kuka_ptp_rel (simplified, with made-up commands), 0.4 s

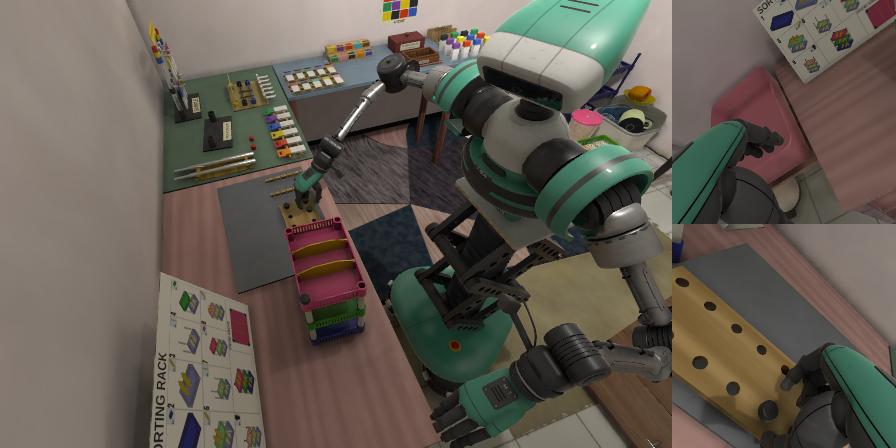R joints 64 78 -81 108 50 -38 42, 499 -339 57, 1 0 -100, 99 10 1, 29, tips 15 16 124, 15 77 125, 6 44 74, -10 40 66, -22 39 60. L joints -5 57 34 123 62 -85 12, 426 418 236, 0 -1 -100, -100 1 0, 96, tips 15 12 123, 21 -106 124, 4 -106 125, -13 -107 122, -28 -104 102. Torso joints 247. Base. Camera 668 486 907, -20 -62 -76, -94 35 -4

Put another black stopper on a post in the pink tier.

R: PTP_REL {A1 -1.24, A2 -1.21, A3 -0.37, A4 -1.36, A5 -1.86, A6 1.18, A7 1.21}
R: GRIP(18.3)
R: SET_thumb({thumb_x 0.0, thumb_y 6.3, thumb_z 0.0})
R: SET_index({index_x 0.1, index_y -7.6, index_z -0.4})
